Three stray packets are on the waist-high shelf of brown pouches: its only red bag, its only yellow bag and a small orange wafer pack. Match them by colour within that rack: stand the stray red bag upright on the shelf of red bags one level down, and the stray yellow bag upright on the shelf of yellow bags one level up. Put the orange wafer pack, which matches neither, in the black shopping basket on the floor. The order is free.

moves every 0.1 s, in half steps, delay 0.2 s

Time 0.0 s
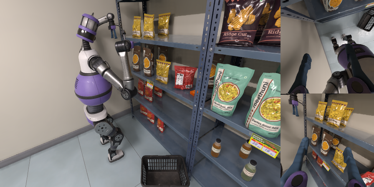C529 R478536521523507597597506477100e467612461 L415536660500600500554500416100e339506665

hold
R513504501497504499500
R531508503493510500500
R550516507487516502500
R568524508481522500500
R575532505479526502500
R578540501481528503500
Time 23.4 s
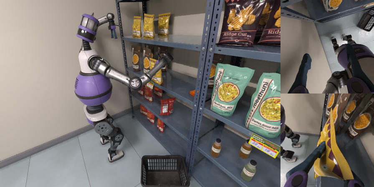C529 R525594550466550579592500540005e480603475 L415536660500600500553500416100e339506665

R479448490506500501500
R471426485507500503500
R465410483507500503500
R463402481508502504500
R463402481509502503500
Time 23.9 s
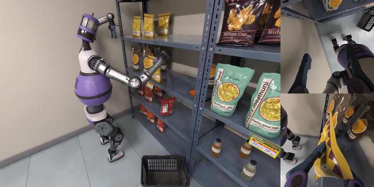C529 R521584548465547581592500539004e480601473 L415536660500600500554500416100e339506665

R462402482509500503500
R462402482508500504500
R465400483508502504500
R467400483507504503500
R470400487507506503500e514460510
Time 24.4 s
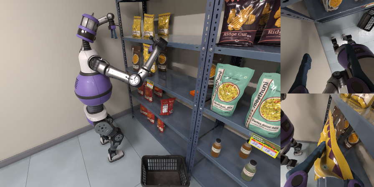C529 R512559543465541584592500538004e481593470 L415536660500600500554500416100e339506665

R473398489507508503500
R480396492506512501500
R484396494503516501500
R491396497503518501500
R498396501501522502500
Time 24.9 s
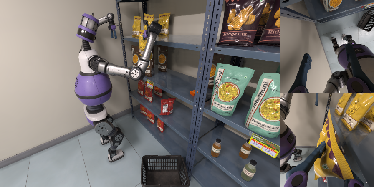C529 R503528539471535589595500531004e485579472 L415536660500600500554500416100e339506665

R514402510498526501500
R532410520497530499500
R554430531496532498500
R573454541494532499500
R583478546493530500500
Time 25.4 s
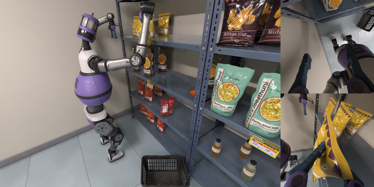C529 R505500541491537593600501509005e487556479 L415536660500600500554500416100e339506665

R587492548493528500500
R587498548494526499500
R587500548496526501500
R587502548494526502500
R584504547493526500500
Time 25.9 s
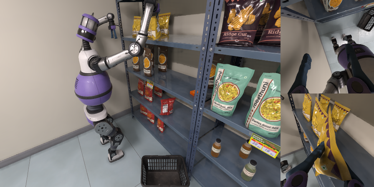C529 R527493553515543589598501483005e486541490 L415536660500600500554500416100e339506665

R575514541493522500500
R563526533496518501500
R540536521497512499500
R521538510
R509524503
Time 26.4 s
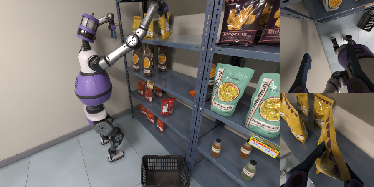C529 R547496564532549581593501463004e482531502 L415536660500600500554500416100e339506665

hold
hold
hold
hold
hold
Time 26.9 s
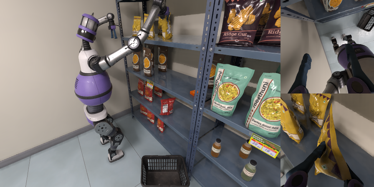C529 R550501566534549580592500461004e484536502 L415536660500600500554500416100e339506665

R502502499
hold
hold
hold
hold
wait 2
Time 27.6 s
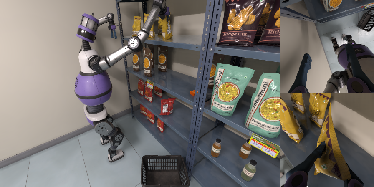C529 R550501566534549580592500461004e485536502 L415536660500600500554500416100e339506665

hold
hold
hold
hold
hold
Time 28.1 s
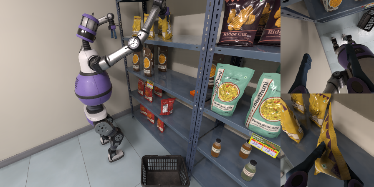C529 R550501566534549580592500461005e485536502 L415536660500600500554500416100e339506665

hold
hold
hold
hold
hold
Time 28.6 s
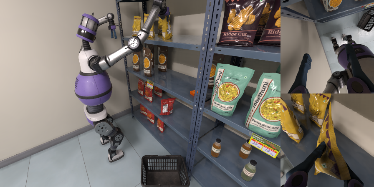C529 R550501566534549580592500461004e485536502 L415536660500600500554500416100e339506665

hold
hold
hold
R500502500500500500540
R500502500500500500540
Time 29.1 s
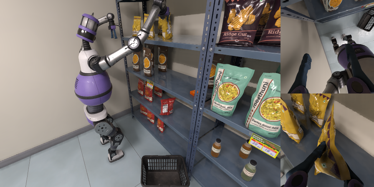C529 R550501566534549580592500461004e485536502 L415536660500600500554500416100e339506665

R501500502500500500540
R500498500500500500540
R500500500500500500540
R502500499500500500540
R500500500500500500534
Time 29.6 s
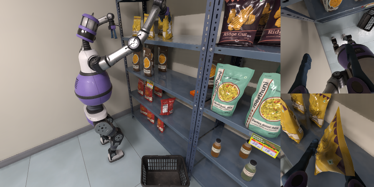C529 R550501566534549580592500461056e484536502 L415536660500600500554500416100e339506665

hold
R500500500
hold
hold
hold
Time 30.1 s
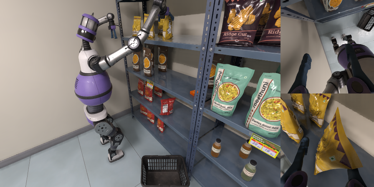C529 R550501566534549580592500461099e484536502 L415536660500600500554500416100e339506665

hold
hold
R498500501
hold
hold
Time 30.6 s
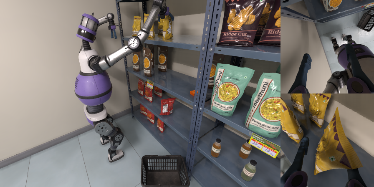C529 R550501566534549580592500461099e484536502 L415536660500600500554500416100e339506665

R498496475
R494492447
R490490420
R488494405501502502500
R485512402498510501500
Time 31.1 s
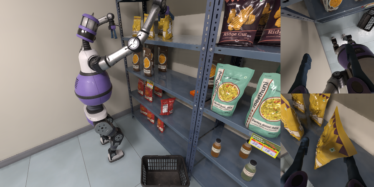C529 R549500558534549580592500461099e485536498 L415536660500600500554500416100e339506665

R483534406495516503497e506552429
R483556416492522506500
R482572426490528507496
R481580431490530507500
R480582434491530508500
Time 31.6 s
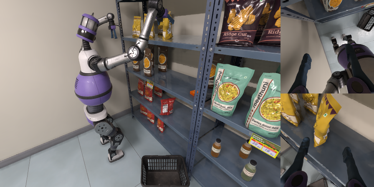C529 R545508533545553572585500447095e485547479 L415536660500600500554500416100e339506665

R484586436491528508500
R489588440493526507496
R492590445496522505500
R497592449499518503500
R505594456500514500500
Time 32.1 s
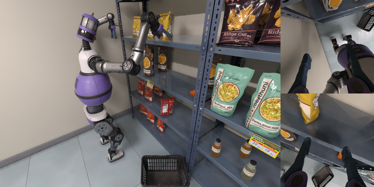C529 R541532515559560554567500426091e477564456 L415536660500600500553500416100e339506665

R512596463502510499500
R522594471504506495500
R533592474506506494497
R544590476504510495500
R554588476504512495500
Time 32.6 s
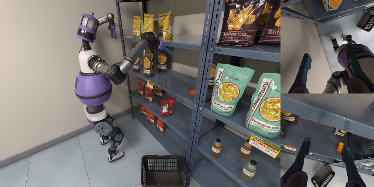C529 R544558504566558547558500419091e456566434 L415536660500600500554500416100e339506665

R561584479504514495500
R567580478502516496500
R571576480501518497500
R573574480501518497500
R574572482501520497500
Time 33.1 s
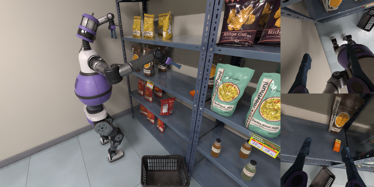C529 R560582498574554540547501412088e452565432 L415536660500600500553500416100e339506665

R576570481501520497500
R576570481502520496500
R576572481501520497500
R574570482501520497500e546540548
R569564485501520497500e543536551
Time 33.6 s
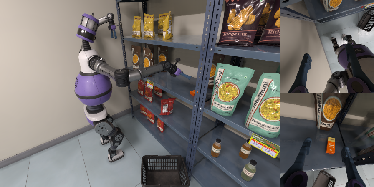C529 R581602492581552527531501405088e463574440 L415536660500600500554500416100e339506665

R554548488499516496500e533530543
R538532492499510498500
R519516497
R507504500
R502500499499502498500
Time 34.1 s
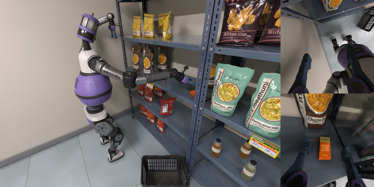C529 R595616489585550516518501402088e473583452 L415536660500600500554500416100e339506665

hold
hold
R508518502
R516538502
R521548503
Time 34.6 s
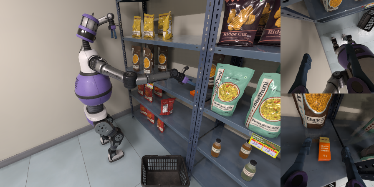C529 R596617488585550515518500402088e473584453 L415536660500600500554500416100e339506665

R523550502
R521550503
R520548501
R520542501
R516534502
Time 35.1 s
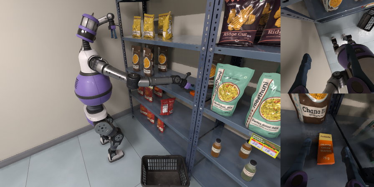C529 R602630489585550515518500402088e477589460 L415536660500600500553500416100e339506665

R508520502502502499500
hold
hold
R500498500500500500460
R500500500498500501460
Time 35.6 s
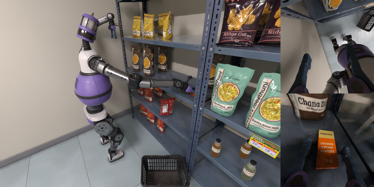C529 R604636490586549515517501401088e480593467 L415536660500600500554500416100e339506665

R502500499498500501460
R500500500500500500460
R500500500500500500460
R500500500500500500490
R500500500500500500490
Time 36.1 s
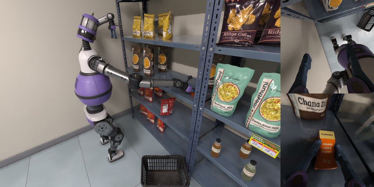C529 R604636490586550515517500401031e480593467 L415536660500600500554500416100e339506665

R500500500500500500497
hold
hold
R500500500500500500497
hold
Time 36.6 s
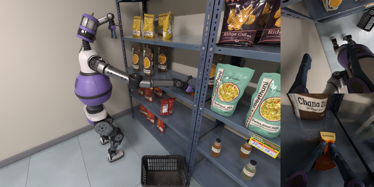C529 R604636489585550515517500401007e480593467 L415536660500600500554500416100e339506665

hold
hold
R499498498
R492484498
R486468497
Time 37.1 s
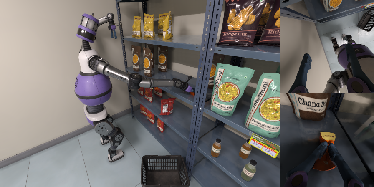C529 R604636490585550515517500401002e480593467 L415536660500600500554500416100e339506665

R483462497
R483466497
R492482498
R498496501
hold
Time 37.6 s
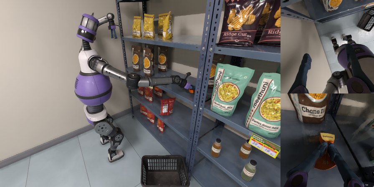C529 R601628489586550515517500401001e477590460 L415536660500600500554500416100e339506665

hold
hold
hold
hold
hold
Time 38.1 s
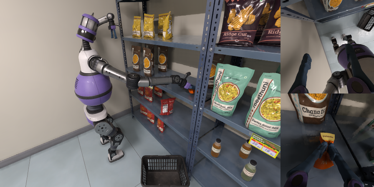C529 R601628489585550515517500401001e477589460 L415536660500600500554500416100e339506665

hold
hold
hold
hold
hold
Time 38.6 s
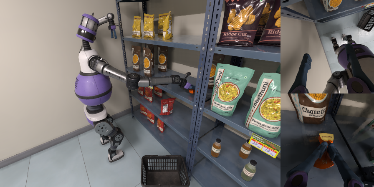C529 R601628489585550515517500401001e477589460 L415536660500600500553500416100e339506665

hold
hold
hold
hold
hold
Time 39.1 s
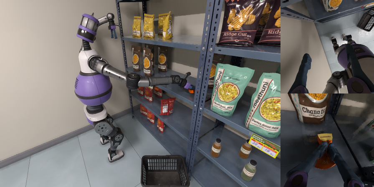C529 R601628489585550515517500401001e477589460 L415536660500600500554500416100e339506665

hold
hold
hold
hold
hold
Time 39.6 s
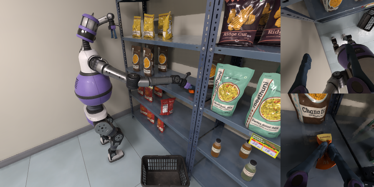C529 R601628489585550515517500401001e477589460 L415536660500600500554500416100e339506665

hold
hold
hold
hold
hold
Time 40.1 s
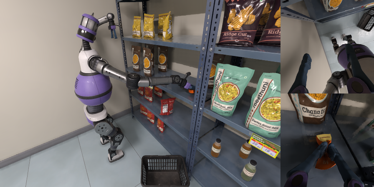C529 R601628489585550515517500401001e477589460 L415536660500600500554500416100e339506665

hold
hold
hold
hold
hold
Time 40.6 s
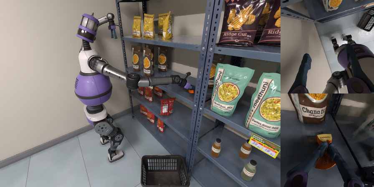C529 R601628489585550515517500401001e477589460 L415536660500600500554500416100e339506665

hold
hold
hold
hold
hold
